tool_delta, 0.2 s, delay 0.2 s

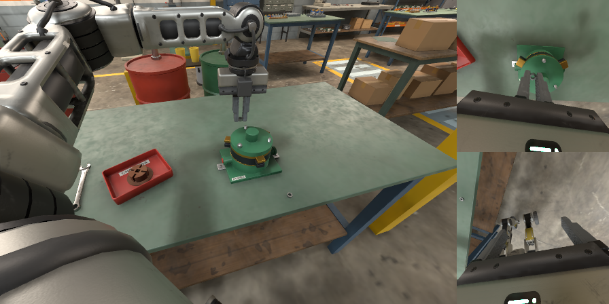R 347 204 46, 0 100 0, 83 0 -56, 110. L 32 267 429, 0 100 0, 100 0 10, 12. Base. Head 34 43. Camera 1271, 0 68 73, 100 0 0

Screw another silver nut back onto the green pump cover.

R500500500 L522521518499500453488 B500500500
